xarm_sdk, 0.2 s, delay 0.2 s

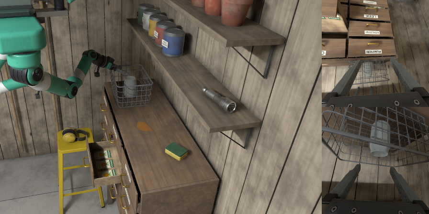R 557 98 474, 84 7 -53, -7 100 1, 80. L 244 200 334, 84 0 -54, 0 100 0, 80. Base. Camera -126 -1421 1242, 46 72 -52, 86 -50 7
right.set_servo_cartesian([556.8, 98.1, 473.9, 179.0, 57.7, -176.6])
right.set_gripper_position(850)
left.set_servo_cartesian([244.4, 199.9, 333.7, 179.9, 57.3, 180.0])
left.set_gripper_position(850)
base.move(0.0, 0.0, 0.0)

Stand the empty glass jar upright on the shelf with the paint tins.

right.set_servo_cartesian([551.8, 109.3, 474.1, 180.1, 54.5, -173.1])
left.set_servo_cartesian([244.3, 199.7, 333.7, 180.0, 57.3, 180.0])
base.move(0.2, 0.2, 0.0)
